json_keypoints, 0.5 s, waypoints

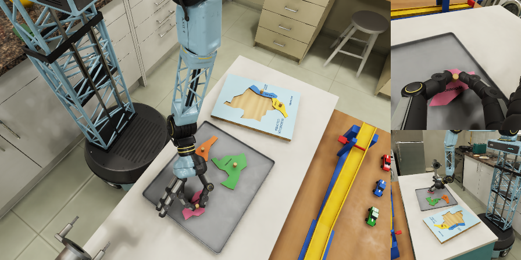R 678 -346 837, 50 -62 -60, -69 -71 15, 11, tips 0 -19 176, 30 125 157, 0 15 179, -30 124 157. Camera 779 -567 1698, -23 48 -85, 90 44 0
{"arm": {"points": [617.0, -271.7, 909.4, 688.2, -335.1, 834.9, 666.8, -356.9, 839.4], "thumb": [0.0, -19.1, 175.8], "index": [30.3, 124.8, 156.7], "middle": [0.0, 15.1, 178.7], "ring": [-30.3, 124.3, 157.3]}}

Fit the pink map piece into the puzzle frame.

{"arm": {"points": [617.2, -265.2, 932.7, 684.9, -332.1, 858.9, 671.1, -346.3, 861.8], "thumb": [0.0, -8.0, 171.5], "index": [30.3, 112.4, 166.7], "middle": [0.0, -2.6, 171.1], "ring": [-30.3, 112.3, 166.9]}}
